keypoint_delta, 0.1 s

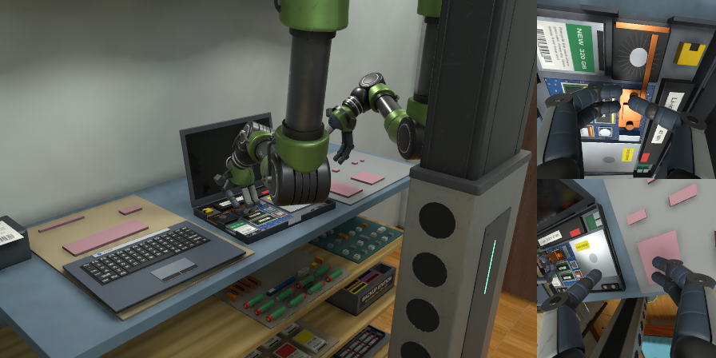R 187 470 1426, -32 95 -5, 80 30 52, 70, tips 0 -44 146, 12 43 147, -12 43 147. L -69 574 1248, -1 100 2, -68 -2 73, 7, tips 0 11 126, 12 -13 130, -12 -14 131. Base. Camera 1441, 1 36 93, 100 -2 0

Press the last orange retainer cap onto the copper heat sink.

R485497489500501492505502499t500500500i500500500m500500500 L501504498490501509515499483t500518513i500500500m500500500 B500500500
